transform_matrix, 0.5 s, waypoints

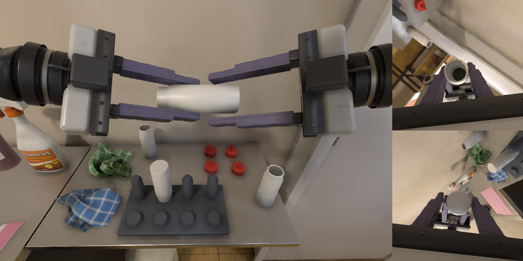R 424 -35 1238, 34 88 -32, -70 1 -71, 63. L 424 10 1238, 32 -89 -33, 71 0 70, 45. Base. Head 0 37. Camera 157 0 1377, 80 0 -60, 0 -100 0
right matrix: 0.622 -0.705 0.342 0.424 -0.471 0.012 0.882 -0.035 -0.625 -0.710 -0.325 1.238; gripper: 0.063
left matrix: 0.626 0.710 0.324 0.424 0.464 -0.004 -0.886 0.010 -0.627 0.705 -0.331 1.238; gripper: 0.045
base: 0.000 0.000 0.000
head: 0.001 0.648

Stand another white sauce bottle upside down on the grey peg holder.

right matrix: 0.622 -0.705 0.342 0.423 -0.472 0.011 0.882 -0.035 -0.625 -0.709 -0.325 1.238; gripper: 0.048
left matrix: 0.626 0.710 0.324 0.423 0.463 -0.004 -0.886 0.010 -0.628 0.705 -0.331 1.238; gripper: 0.040
